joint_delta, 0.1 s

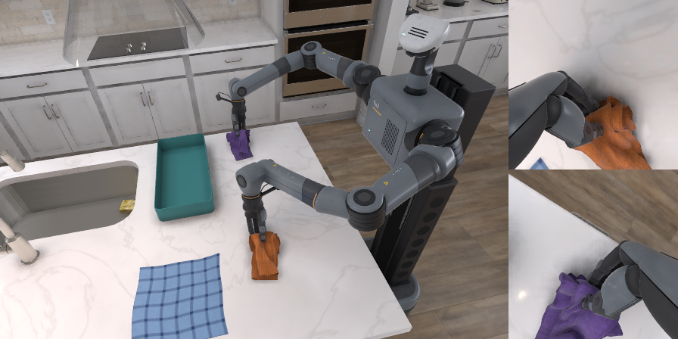R joints 66 84 -82 80 114 -68 102, 579 -440 32, 11 76 -64, -8 -64 -76, 7, tips 16 28 124, 24 52 124, 6 52 124, -13 47 120. L joints 70 39 -73 84 73 -94 -32, 594 166 28, 1 77 -64, 1 64 77, 7, tips 15 -34 123, 24 -57 124, 6 -58 124, -13 -53 122. Torso joints 692. Base. Camera 714 810 899, -12 -74 -66, -98 20 -5

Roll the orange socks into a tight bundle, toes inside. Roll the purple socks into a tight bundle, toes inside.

R498498500496500500498493t505539483i498482491m500489495r501497498 L499499499501499502502493t506466484i498517493m500510496r500500499 B500500500
